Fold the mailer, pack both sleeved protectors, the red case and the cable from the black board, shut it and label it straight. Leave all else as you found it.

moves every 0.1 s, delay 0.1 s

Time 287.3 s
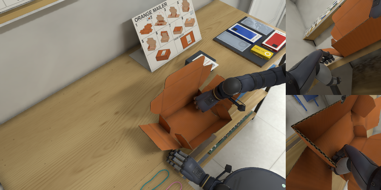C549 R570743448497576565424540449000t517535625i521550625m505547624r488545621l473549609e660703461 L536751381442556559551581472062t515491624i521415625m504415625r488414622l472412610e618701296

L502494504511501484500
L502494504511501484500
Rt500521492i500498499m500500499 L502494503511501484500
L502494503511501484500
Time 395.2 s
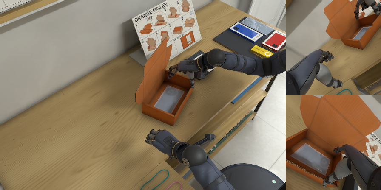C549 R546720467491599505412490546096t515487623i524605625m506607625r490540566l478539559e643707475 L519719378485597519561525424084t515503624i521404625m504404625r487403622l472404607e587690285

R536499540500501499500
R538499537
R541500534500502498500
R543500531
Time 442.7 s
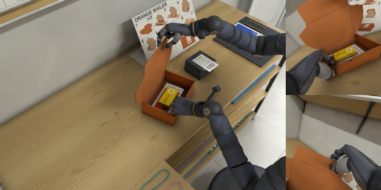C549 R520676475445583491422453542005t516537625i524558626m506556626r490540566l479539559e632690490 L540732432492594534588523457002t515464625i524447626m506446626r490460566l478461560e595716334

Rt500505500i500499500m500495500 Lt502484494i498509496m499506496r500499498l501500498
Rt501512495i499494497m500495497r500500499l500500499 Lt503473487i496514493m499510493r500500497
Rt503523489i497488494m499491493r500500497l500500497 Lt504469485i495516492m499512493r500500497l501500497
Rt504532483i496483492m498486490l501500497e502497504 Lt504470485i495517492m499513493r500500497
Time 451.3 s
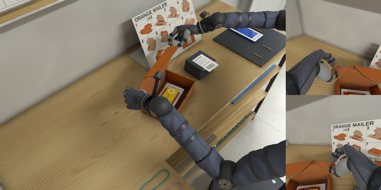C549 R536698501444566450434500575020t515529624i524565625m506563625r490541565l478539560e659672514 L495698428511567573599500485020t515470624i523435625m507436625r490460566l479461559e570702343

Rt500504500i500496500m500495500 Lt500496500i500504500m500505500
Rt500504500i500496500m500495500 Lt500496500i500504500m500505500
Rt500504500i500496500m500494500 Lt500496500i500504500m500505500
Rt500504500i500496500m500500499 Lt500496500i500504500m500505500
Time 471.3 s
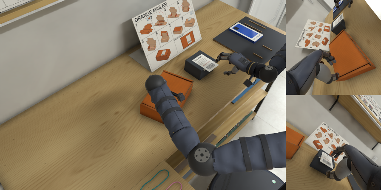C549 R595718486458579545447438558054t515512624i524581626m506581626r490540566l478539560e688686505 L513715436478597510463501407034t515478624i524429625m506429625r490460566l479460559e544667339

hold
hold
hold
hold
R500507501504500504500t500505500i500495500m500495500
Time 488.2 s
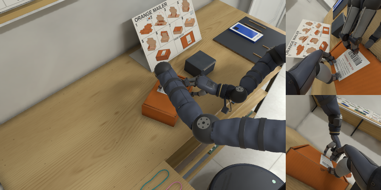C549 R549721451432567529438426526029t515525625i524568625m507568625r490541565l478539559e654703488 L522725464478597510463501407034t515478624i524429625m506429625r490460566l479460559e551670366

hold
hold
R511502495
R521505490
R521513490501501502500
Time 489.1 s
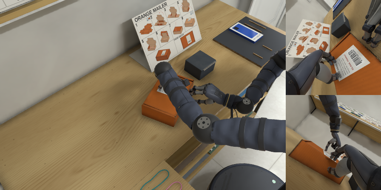C549 R558731447428561533445421525029t515525625i524568625m507568625r490541565l478539559e660706485 L522725464478597510463501407034t515478624i524429625m506429625r490460566l479460559e551670366

R493515503501501503500 L514504493499498500500
R494507503 L520504490
L522504488
L522504488
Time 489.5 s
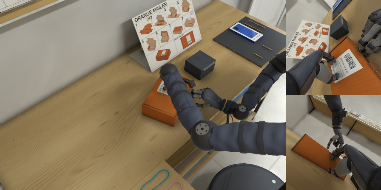C549 R556737448426557535448418525028t515525625i524568625m507568625r490541565l478539559e659708481 L528725462477597509465501406035t515478624i524427626m506429625r490460566l479460559e549671361

L522505489i501500500
L522504489
L522504489i501501500
L522504489i500501500e498501487
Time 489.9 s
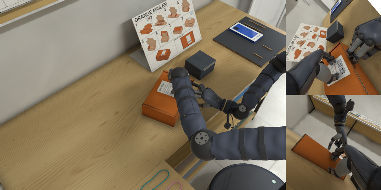C549 R556737448426557535448418525028t515525625i524568625m507568625r490541565l478539559e659708481 L537725457477597509465501406035t515478624i524427626m506429625r490460566l479460559e548673354

Rm499501500 L520504489
L513504493
Rm499501501
Rm500501501 Li501500500
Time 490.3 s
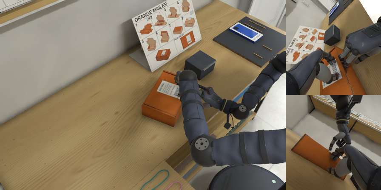C549 R556736448426557535448418525028t515525625i524568625m506568625r490541565l478539559e659708481 L544726454477597509465501406034t515478624i523429626m506429625r490460566l479460559e548674349

hold
Rt500500499
hold
L499502499t500496500i500504500m500503500
L495496501t500490500i500510500m500510500
L489490503500500500500t501492498i499504499m500503499r500500499
L479491506502500499500t502481494i499509497m500508497r500500497l500500498
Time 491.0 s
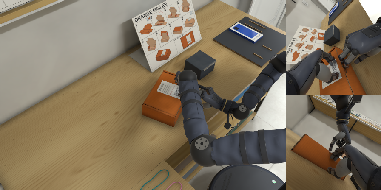C549 R556736448426557535448418525028t515525624i524568625m506568626r490541565l478539559e659708481 L543725454478597509465500406026t515474624i524432626m506433625r490460566l479460559e548673349

L471497508503499498500t503472489i498514495m500512495
L467500510503499498500t499503502i501501501m500502502r500500501l500501501
Rm501500499 L467500510503500499500t499511505i501497503m500499503
L468500510503500499500t499512505i501495502r500500501l500500501
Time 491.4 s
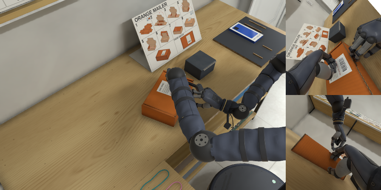C549 R556737448426557535448418525029t515525624i524568625m506569626r490541565l478539559e659708481 L532723457480597512466505406000t516453619i523443623m506443622r490460564l479461558e548672353

L471502509503499499500t501491497i499505498m500505498r500499498l500499498
L480507506t500502501i500501500m501500500r500500501l501500500
L490511503m500499501r500500501
L497508501l500500501
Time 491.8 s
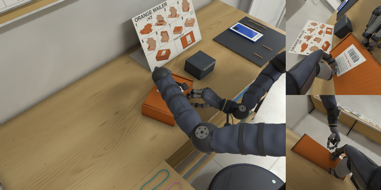C549 R556737448426558535448418525028t515525624i524568625m507568625r490541565l478539559e659708481 L520724461481597515466508406003t516460622i523442624m506442624r490460564l479461558e549672360

L500505498
L508505495500500500500t499505501
L516506491t499506501e497503481
L522506488t501506501
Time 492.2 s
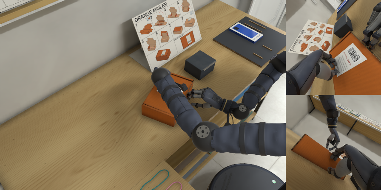C549 R556737448426558535448418525029t515525624i524568625m507568625r490541565l478539559e659708481 L521725461481597516466509406009t514464624i524440625m506440626r490460566l478461559e550673359

Rm499500501 L523505487i500499500
L523506488t503504502
L523506489t504503502
L523506488t506503501
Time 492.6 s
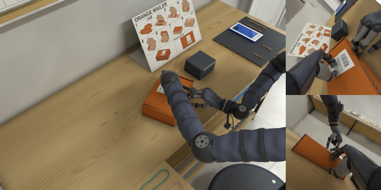C549 R556737448426558535448418525028t515525624i524568625m506568625r490541565l478539559e659708481 L530725457480597517466509406013t511468624i524439625m506440626r490460566l478461559e548674351

L523506488t507503501
L523506488t508503501
L522505489t507502501
L515505492t508502501
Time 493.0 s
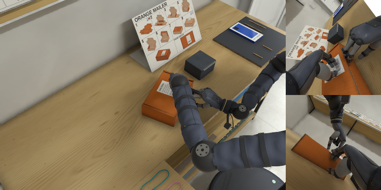C549 R556737448426558535448418525028t515525624i524568625m506568625r490541565l478539559e659708481 L539726452480597516466509406014t512468624i524439625m506440626r490460566l478461559e548675345

hold
Lt507502500
Lt507502500
hold
Rm501501500 Lt507502501
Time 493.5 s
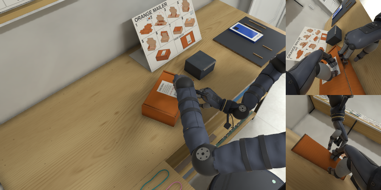C549 R556737448426558535448418525028t515525624i524568625m506568625r490541565l478539559e659708481 L542726451480597516466509406013t515467624i524439625m506440626r490460566l478461559e549676343

L502503499
L501492497
R501500500 L499480493
R512498497 L489476480t498499500e492485479
R524495497 L481482466t495498500
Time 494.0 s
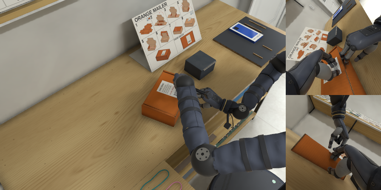C549 R556737448426558535448418525029t515525624i524568625m507568625r490541565l478539559e659708481 L542722449481597516466509406015t521469625i524439625m506440626r490460566l478461559e548674341

R527487509 L478487458t495498499
R525479524e522483527 L477488457
R523475532e523477531 L476489458t498500500
R523475534m499500500e525474530 L478490462t499500500
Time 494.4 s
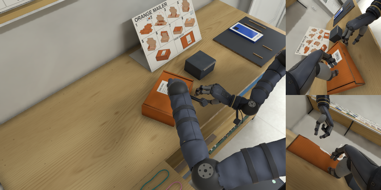C549 R567731452426558535448418525029t515525624i524568625m507569625r490541565l478539559e668705488 L533715433481597516466509406013t516467624i524439625m506440626r490460566l478461559e546669326

R523476534e526472528 L486494477
R522477530e524472525 L496498492
R514485519e514482515
L500500501
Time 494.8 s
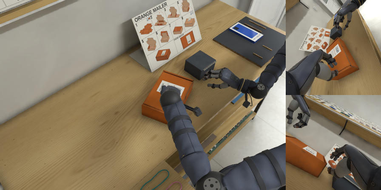C549 R577720466426558535448418525029t515525624i524568625m506569625r490541565l478539559e679693501 L527712422481597516466509406013t515467624i524439625m506440626r490460566l478461559e547666317

hold
hold
hold
hold
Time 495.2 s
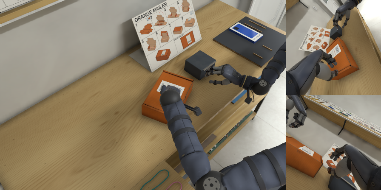C549 R578719468426558535448418525029t515525624i524568625m506569625r490541565l478539559e680691503 L526712422481597516466509406013t515467624i524439625m506440626r490460566l478461559e547666317

R501500500
R501500500
hold
hold
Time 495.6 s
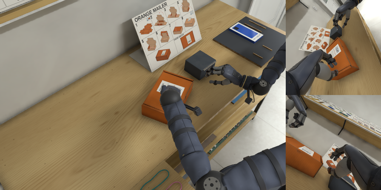C549 R578719468426558535448418525029t515525624i524568625m506569625r490541565l478539559e680691502 L527712422481597516466509406013t515467624i524439625m506440626r490460566l478461559e547666317

hold
R512489500t500495500i500505500m500505500 L498494484t500504500i500496500m500495500
R522478500t500487500i500513500m500513500 L495489468t500513500i500488500m500487500
R526474499t500485500i500515500m500515500 L494486461t500521500i500481500m500482500
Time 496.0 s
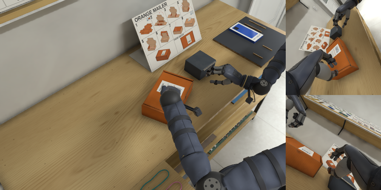C549 R580717468426558535448418525031t515524624i524569625m506570625r490541565l478539559e682690503 L526711420481597516466509406014t515468624i524438625m506439626r490460566l478461559e548666315

R524476499 L495486461t500519500i500481500m500481500
R515485501 L495487463
L494489467
L496493479t500502500
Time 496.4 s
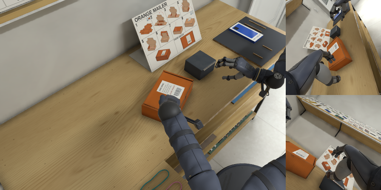C549 R589708468426558535448418525059t515510624i524584625m506584625r490541565l478539559e688683507 L524705403481597516466509406057t515489624i524417625m506417626r490460566l478461559e552662301

hold
hold
R500500500
hold
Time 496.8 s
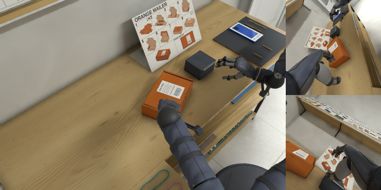C549 R589708468426558535448418525060t515509624i524584625m506584625r490541565l478539559e688683507 L523703397481597516466509406060t515491624i524416625m506415626r490460566l478461559e554660296

hold
hold
hold
hold
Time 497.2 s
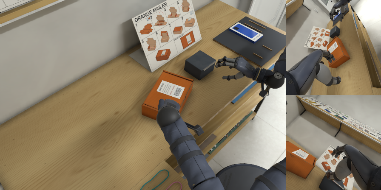C549 R589708468426558535448418525060t515509624i524584625m506584625r490541565l478539559e688684507 L523703397481597516466509406060t515491624i524416625m506415626r490460566l478461559e554660297

hold
hold
hold
hold
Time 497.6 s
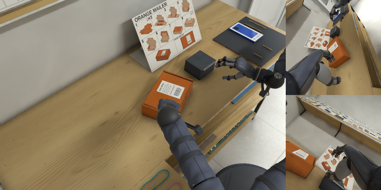C549 R589708468426558535448418525060t515509624i524584625m506584625r490541565l478539559e688684506 L523703397481597516466509406060t515491624i524416625m506415626r490460566l478461559e554660297

done
